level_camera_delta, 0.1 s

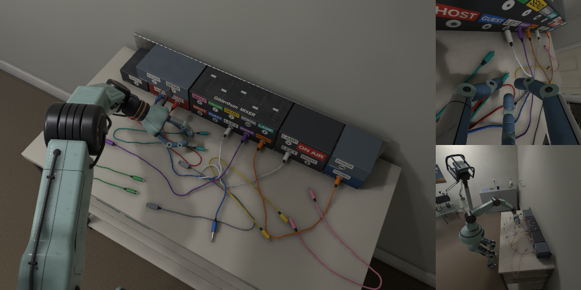R -81 990 626, 80 57 -18, 10 -42 -90, 22, tips 0 -19 147, 16 10 146, -16 10 146. Base. Camera 1046, 1 86 52, 100 -2 0

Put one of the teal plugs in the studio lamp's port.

R500504500500501500501t500499500i500500500m500500500
